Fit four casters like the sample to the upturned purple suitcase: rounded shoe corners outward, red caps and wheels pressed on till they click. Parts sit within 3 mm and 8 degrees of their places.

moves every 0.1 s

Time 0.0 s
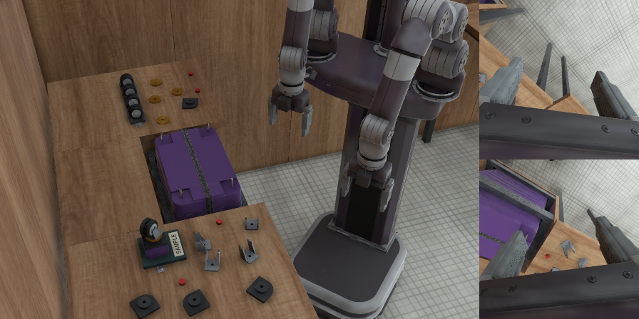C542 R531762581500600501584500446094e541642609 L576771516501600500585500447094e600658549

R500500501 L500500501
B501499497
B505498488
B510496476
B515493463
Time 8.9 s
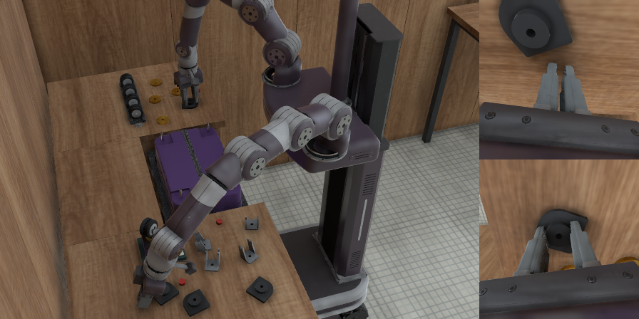C542 R450818693500600500414500449032e474697683 L433818471465593496511500401010e499734516

R501502500500500500490
R501502500500500500490 L501500500
R501502500500500500490
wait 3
R501496500 L505491505501499496540
R501489500500498500500 L511483510501497492540
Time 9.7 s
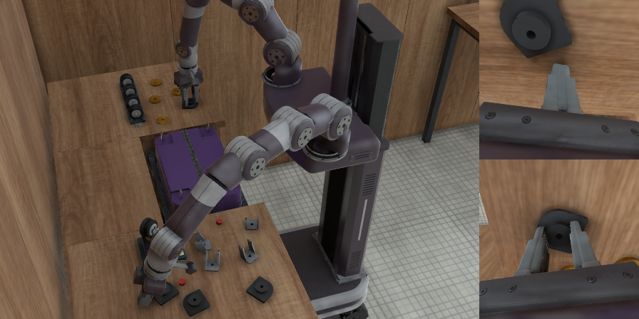C542 R450818692500600500414500449031e474696683 L434817471467594496512500401012e498733517

R501478497500491500500 L519479517502496488538
R503471491500482500500 L525482521503495485500
R505471482500474499500 L522489519502496486500
R506476474500468499500 L517496514502497489500
R506482470500465499500 L510500508
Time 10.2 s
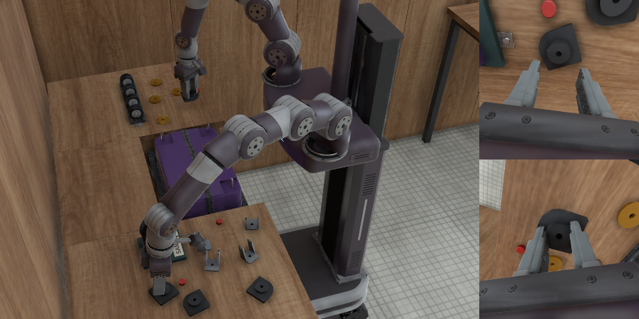C542 R451805685500600500439500421031e482686676 L444809480488599498519500402050e498722522

R507488469500464500500
R507492469500464500500 L501500501500500499500
R507495468499464500500
R507497467499464499500
R507498467500464499500
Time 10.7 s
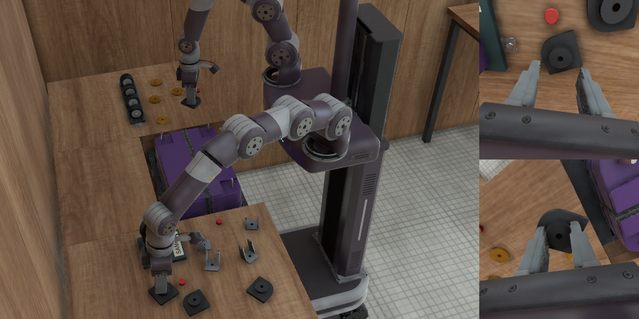C542 R454800669500600501500501400031e486681665 L444809481490599498519500402050e497722522

R508500468500464500500
R508500468499465500500
R508501469499466499500
R507501471499468499500
R505501477499475500500
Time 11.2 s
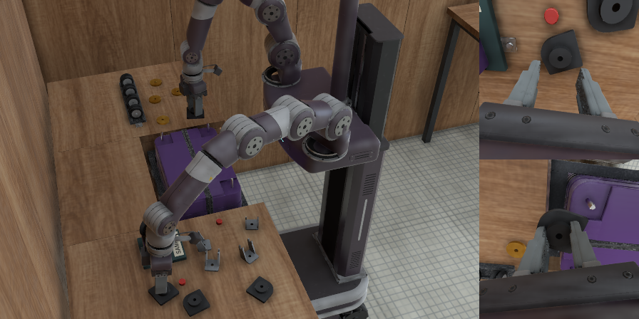C542 R458800654500600501555501417031e488680656 L444809481490599498519500402050e497722522

R504500484499482500500
R502500492499490500500
hold
hold
R501500500
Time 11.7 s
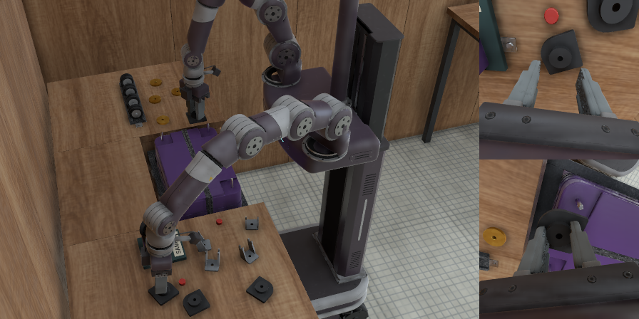C542 R459800648500600500572500431031e488680653 L444809481490599498519500402050e497722522

R502501500 L501501501
R506501499 L501507501
R512502498 L501514501
R516503497 L501517500
R518504496500499500500 L501516500
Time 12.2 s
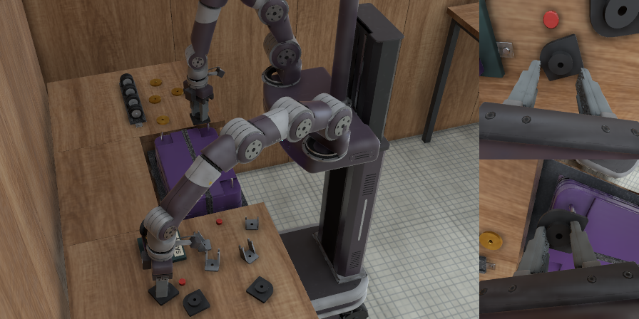C542 R463801647500600500572500431031e489680653 L444814481490599498519500402050e497725521

R518505496 L501512500
R514505497 L501507501500500500460
R509506499 L500503501500500500460
R504508500 L500501501500500501460
R501509500 L501501500500500501490
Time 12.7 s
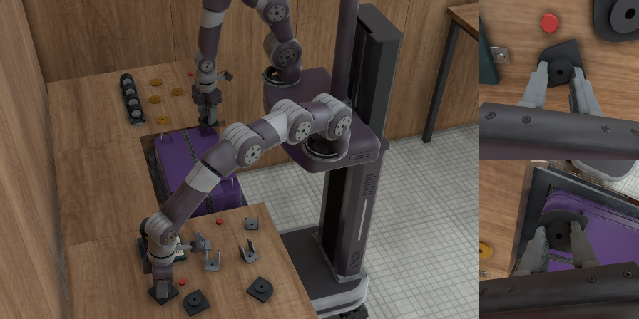C542 R469804645500600500573500431031e489681651 L444818481490599498519500402032e496728521

R500508500 L501501500500500500490
L501501500500500500490
hold
hold
hold
hold
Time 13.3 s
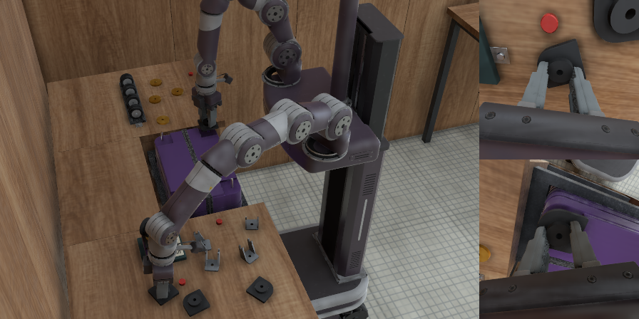C542 R469806645500600500573500431031e488682650 L444818481489599498519500402032e496728521

R501508501
R501515501500501500500
R502517501
R502515501
R502510501
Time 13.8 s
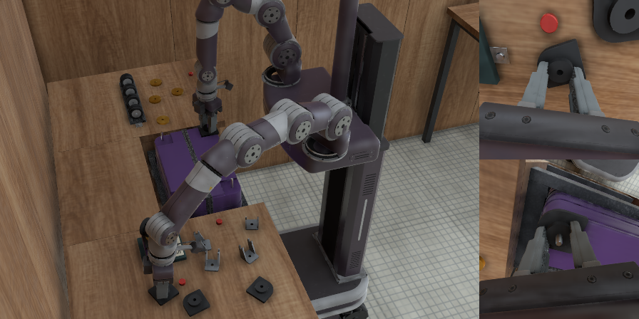C542 R469812646500600500572500431031e483687649 L444818481489599498519500402032e496727521

R501505501
R501502501
hold
hold
R501502501500500500514 L500495501
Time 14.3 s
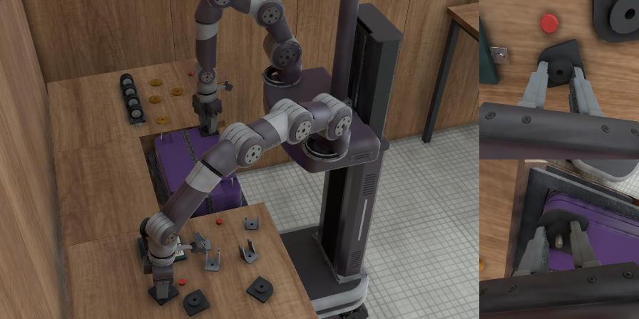C542 R469813646500600500572500431031e482688649 L444818481489599498519500402032e496728521

L501488501499501500500
L502475503499504500500
R501500501 L505466507500509499500
R501494501 L511461517500515499500
R501486501 L518462529500520500500
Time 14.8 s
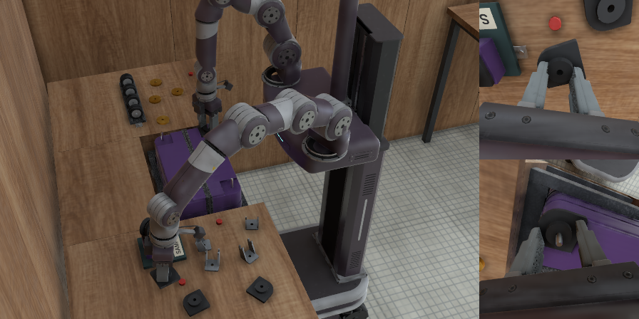C542 R469812646500600500572500431045e482687649 L447803486489599499502499400032e499715524

R502479501 L524469539501524500500
R500476503500500501517 L528480544501526499500
R491483514501502500500 L529490548500527499500
R481492528501505500500 L528496550500528499500
R474498540500507500500 L526499552501529499500
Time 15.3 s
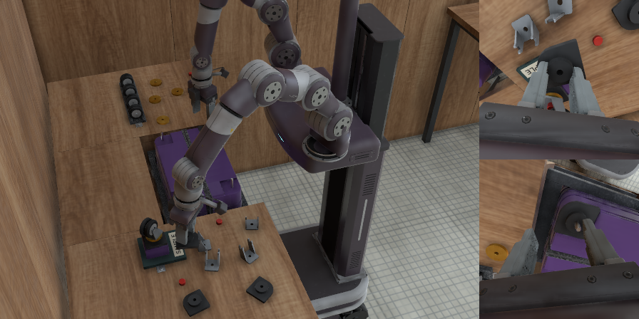C542 R465803651500600500570500428062e488681655 L460795507490599503460499408032e508693537

R471499546500508500500 L526500552501529499500
R469500549500509500500 L525501552501529499500
R469501550501509500500 L523502553501529499500
R469502550501509500500 L520503554501529500500
R468502549501509501500 L518503555501528500500
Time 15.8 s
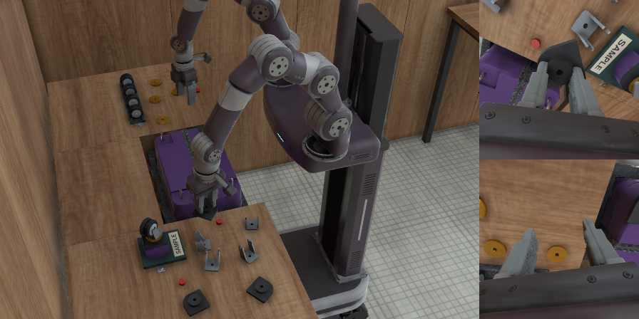C542 R447803679500600499556499417062e481685671 L473796538494599508416499446032e514684550

R468503549501509501500 L516503555500528500500
R468504549502509501500 L515503555500529500500
R468506550501509500500 L514504556501529499500
R469506549501508500500 L512504556501528499500
R468507549501509501500 L510504554501527500500
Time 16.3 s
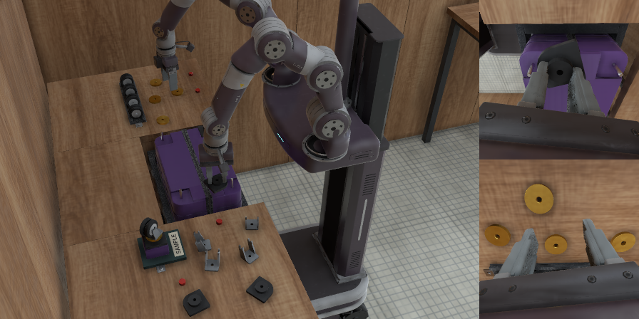C542 R431805702501600499544499410062e473696685 L479798564499600509401500490032e516682565

R469508548501509501500 L509504549501525500500
R470508546501508501500 L507503540502520500500
R472508542501508501500 L506503529502515500500
R478507533501506501500 L504502515501508500500
R485506524501505501500
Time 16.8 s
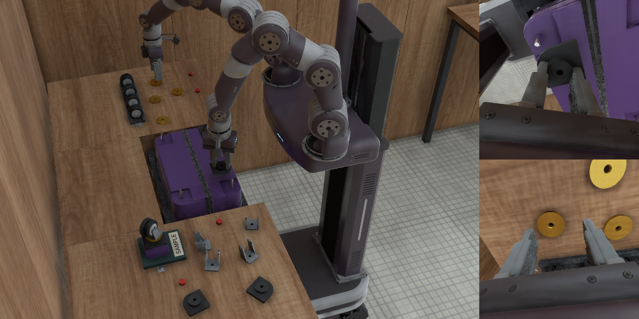C542 R416809726501600499530499405062e466713697 L482799582502599510402500522032e515682574

R492504513
L500500500
hold
hold
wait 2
R500499499 L501500499
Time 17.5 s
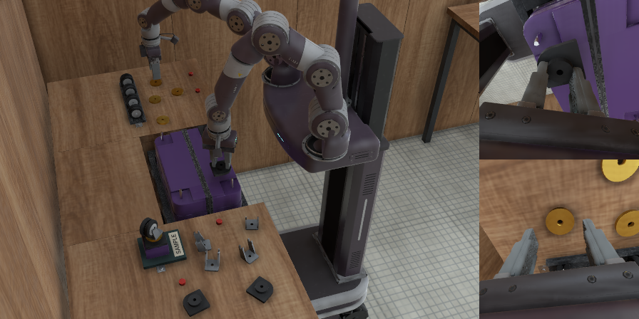C542 R414810728500600500529500404062e465717699 L482799583502599510402500522032e515682574

L501500498
hold
hold
hold
R500509499 L505501497
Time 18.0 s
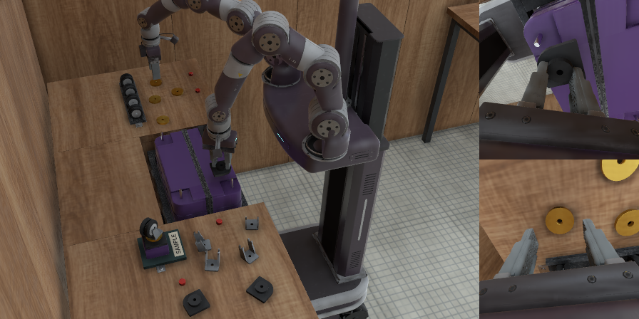C542 R414810728500600500529500404062e465717698 L482799582502599510402500522032e515682574

R500518499 L510503493
R500521499 L514504490
R500519499 L515504489
R501514499 L515504490
R501508500500500500460 L512506492
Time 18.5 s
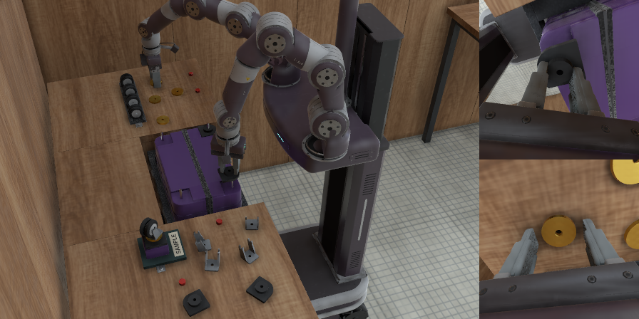C542 R414820728500600500529500404062e463723699 L489801577502599510402500522032e518682571

R501504500500500500460 L508507495
R501502500500500500460 L503508498
R501502499500500500490 L501509499
R501502499500500500490 L500508500
R501502499500500500490 L501505500
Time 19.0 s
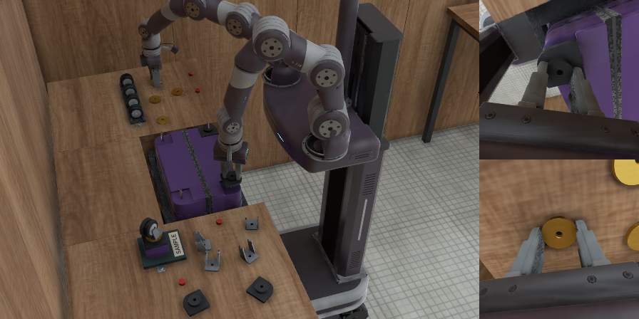C542 R414820728500600500529500404045e463724699 L490805577502599510402500522032e516684571

hold
hold
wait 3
L501508499500499499500
L502515499
L502516500500499500500
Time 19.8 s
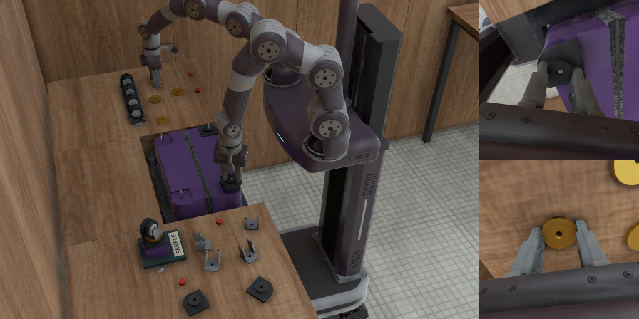C542 R414820728500600500529500404045e463724699 L490808577502599510402500521031e513686571

L502514500
L502510499
L502506499
L502503500
hold
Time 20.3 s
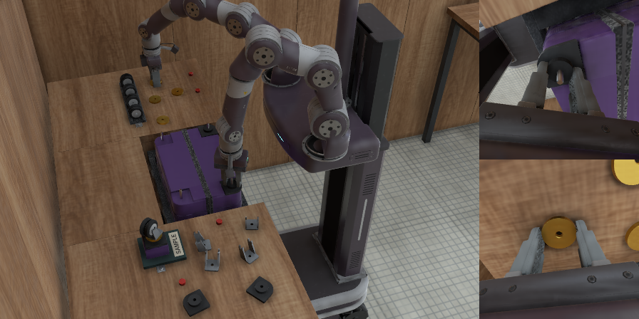C542 R414820728500600500529500404045e463724699 L490813577502599510402500520031e511690571

hold
R501496500 L502502500500500500514
R501489499
R505477493500502500500
R511471484500504500500 L500498499
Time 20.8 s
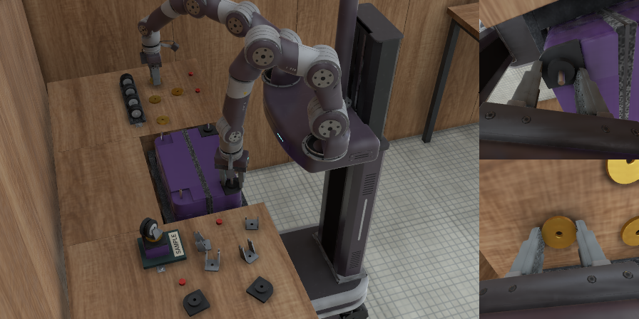C542 R414817728500600500528500404045e464719698 L490813577502599510402500521045e511690571

R519471471500506500500 L501492499
R526477460500508500500 L501486499
R530482455500509499500 L501480499
R532487453499509499500 L500477497500500500509
R532492452499509499500 L498483484500499500500
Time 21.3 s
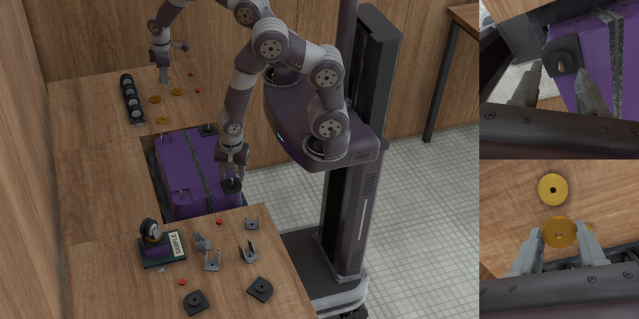C542 R426805710500600501515501401045e472698687 L490806576502599510402500521046e516684571

R532494452499509499500 L495493468499498500500
R532496451499509500500 L491498455498498500500
R532497451499509500500 L490499448497498500500
R532498452499509499500e511481475 L490500445497497500500e499502485
R533499452499509499500 L490501444497497501500
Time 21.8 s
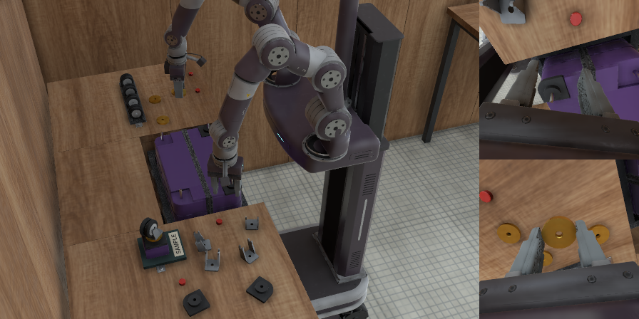C542 R444802682500600501497501400045e480686673 L486802553501600507401500516054e516684559

R533500452499509500500 L490501443497498501500
R532500452499509500500 L490501444497498500500
R531500453499509499500 L490501444496497500500
R528500457499508499500 L490502445496497501500
R523500466499506500500 L491503447496498501500
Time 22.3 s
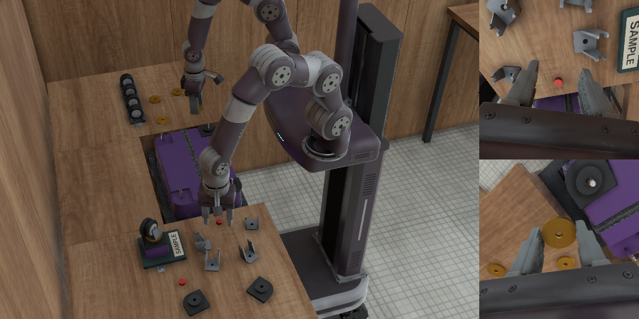C542 R460802658500600501481501402045e487681658 L480803524500600503401500512054e514689544

R517500476498504500500 L492504451497498500500
R509501487 L493505462497498500500
R504501495499501499500 L494506473
L497504486
hold
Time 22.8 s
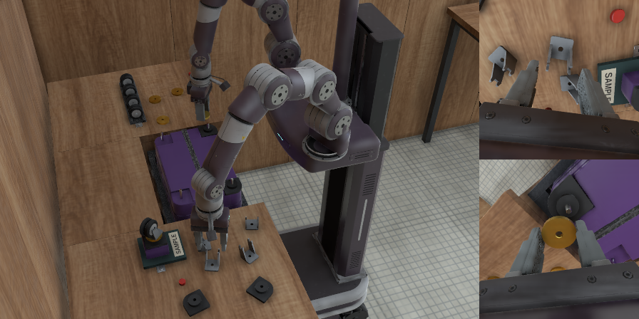C542 R464802651500600500477500403045e489680655 L477805506501600501400500509054e512695535

hold
hold
L500500500
R501500499 L500502500
R505501494 L501509500500499500500
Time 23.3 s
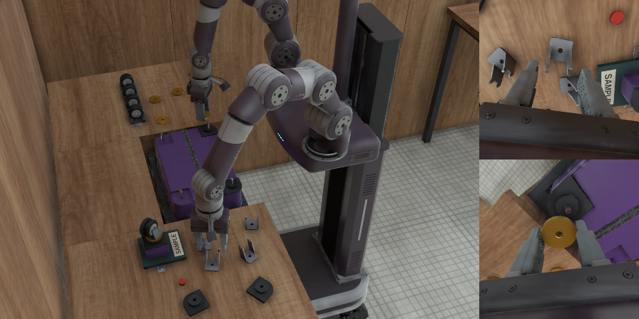C542 R465802650500600500477500403045e489680655 L477805506500600500400500509054e512695535

R510503488 L501516500
R511504487 L501519500
R508505490 L500518500
R505507495 L501514501
R502508499 L500508501499500501460
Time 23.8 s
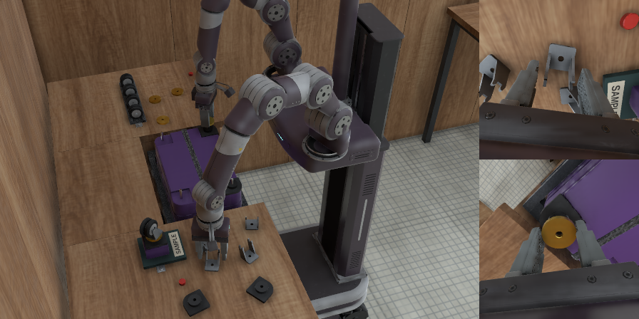C542 R468805646500600500477500403045e489681651 L477813506501600500400501508054e509701533

R501508500 L500504501500500501460
R501508500 L501502500500500500460
R500505500 L501502500500500500490
L501502500500500500490
L501502500500500500490
hold
R501500500
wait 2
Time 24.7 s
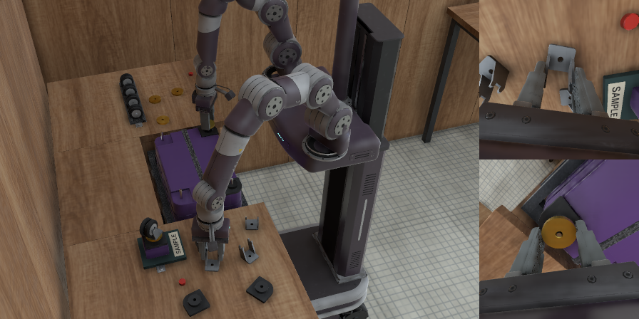C542 R468808646500600500477500403045e486683650 L477814506500600500400500509037e509701533

hold
R500505500 L501496501
R500510500 L501489502500499500500
R501509501 L500477505500496500500
R501504501500500501512 L499468510501492500500
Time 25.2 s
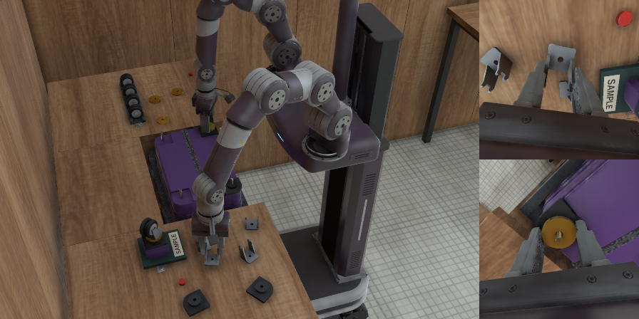C542 R468811645500600500477500403045e484686649 L477809507500600499400500506037e511698534

L498466523501487500500
R501501500 L497469537500483500500
L497476547500480499500
L496484552501478500500
R501495500 L496492554502478500500
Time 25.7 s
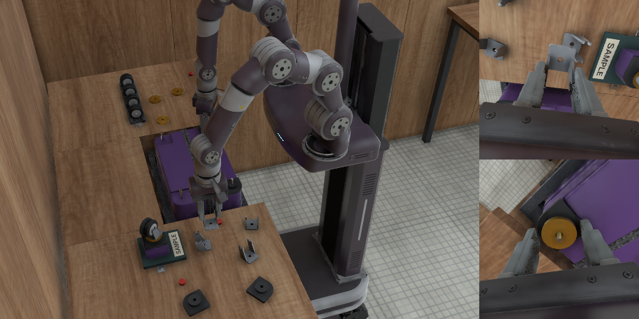C542 R468811646500600500477500403057e484686649 L475795529500600499405499470037e515686549

R501489500 L496497554502478500500
R500484500 L496499555501477500500
R500482503500501500477 L496500555501477500500
R497487515500505500500 L495500555501477500500
R494493529500509500500 L495501555502477500500
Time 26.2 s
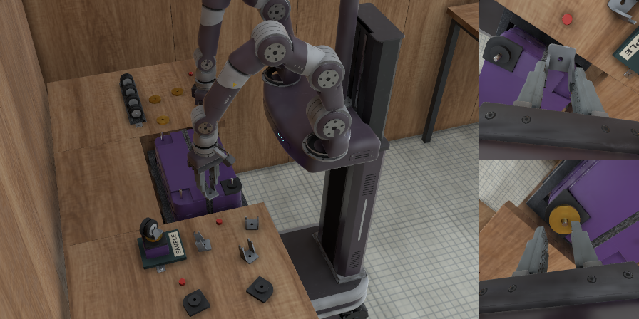C542 R468803650499600500472500404034e490680653 L472794557500600499425499434037e515683563

R491498541500512499500 L495501555502478500500
R490499548500515500500 L496501555501478500500
R490500551501516500500 L496501555501477500500
R490501552501516500500 L496501555501477500500
R489501552501516500500 L496502555502477500500
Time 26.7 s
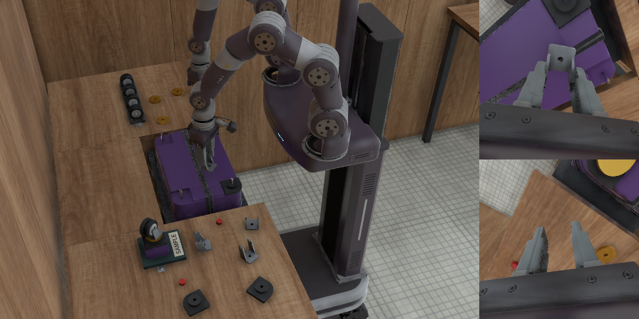C542 R462803675500600499447499415034e488681668 L469795586500600499459499409037e513684577

R489501551501516500500 L496502555502477500500
R489502551502515500500 L496502554501478500500
R489503551502516500500 L496502555501478500500
R489504551501516500500 L496502555501477500500
R490505551501516500500 L496502554501477500500
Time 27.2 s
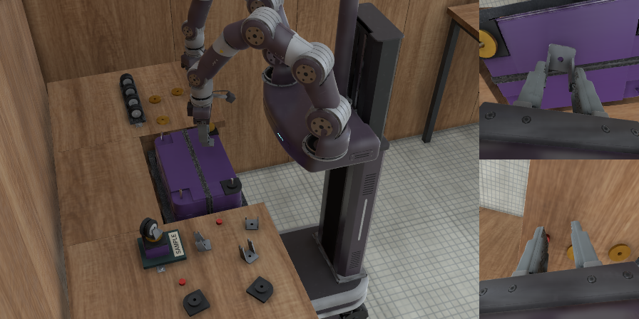C542 R456804702500600499425500434034e486685684 L467795615500600499500499400037e511688592

R490506551501516500500 L496502552501478500500
R490506551501515500500 L497502547501480500500
R490506550501515500500 L497502538501484500500
R490507550501516500500 L498502528501489500500
R490508547501515500500 L499501515501494500500
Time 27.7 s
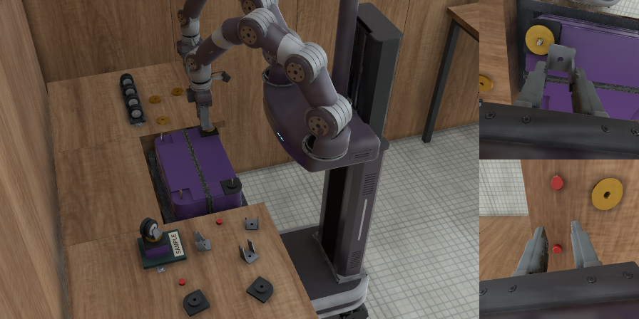C542 R451807726501600499411500455034e483694699 L465796634500600499527499404037e508695604

R491507543502514501500
R492506535502511501500 L501500500
R495505525501508500500
R497503514501505500500
hold
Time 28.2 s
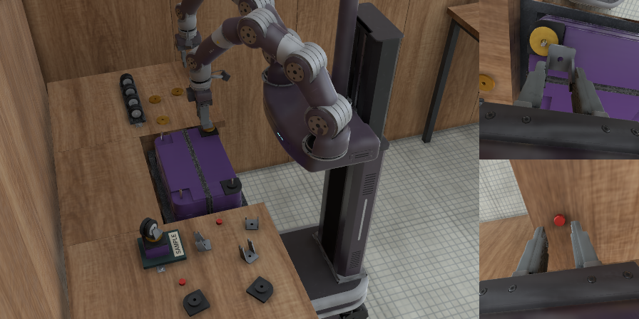C542 R447810743500600500404500472034e482703708 L465796636501600500529499404037e508695605

hold
hold
R501508499 L501501507
R501516498 L502503514501499501500
R501519498 L502505517
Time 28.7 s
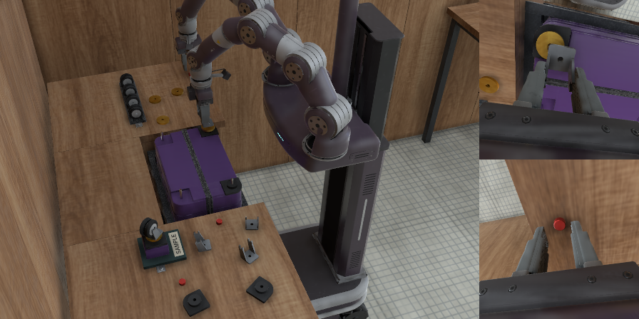C542 R447814742500600500404500472034e481705709 L465797640500600500530500405037e508697607

R500517499 L502505516
R500512499 L502507509
R501507499500500501466 L500508503
R501503499 L501509499
L501508499
